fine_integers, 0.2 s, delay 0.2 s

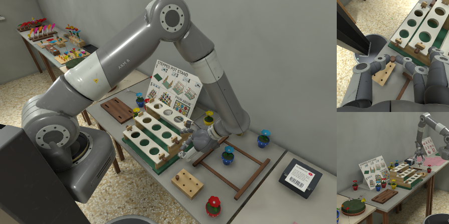R 342 -263 180, -4 67 -74, 100 3 -2, 10, tips 0 -18 175, 30 100 175, 0 15 177, -30 99 174. Base. Camera -200 -419 856, 72 28 -63, 31 -95 -6
34175,-26335,18021,-17634,-18081,-6531,1022,0,-1813,17487,3034,9953,17474,0,1539,17705,-3035,9943,17411,0,0,0

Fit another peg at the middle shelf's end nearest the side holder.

37893,-21177,24661,-19095,-18403,-4304,0,0,-627,16972,3034,9772,17502,0,-360,16792,-3034,9456,17657,3,0,3
